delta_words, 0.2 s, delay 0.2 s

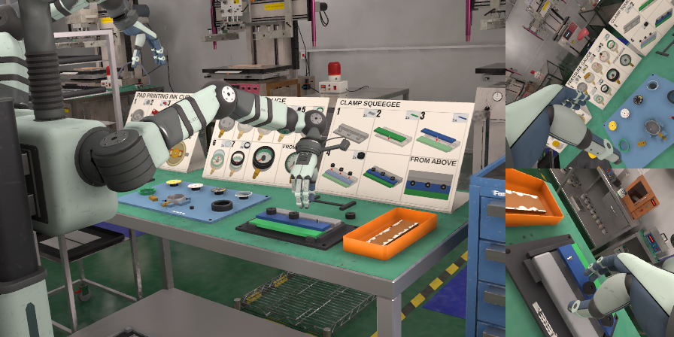R 111 426 1379, 0 100 -1, -41 -1 -91, 44, tips 12 11 105, 20 68 105, 5 68 106, -9 33 55. L -289 80 1609, 0 100 0, -64 0 -77, 81, tips 13 10 103, 18 -89 104, 3 -89 105, -11 -90 102. Base. Camera 1298, -1 24 97, 100 6 0

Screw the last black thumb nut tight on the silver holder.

R right 46 up 1 away 23 ccw 54 close 1t500500500i500500500m500501500r500500500 L left 1 tipaway 0 B500500500
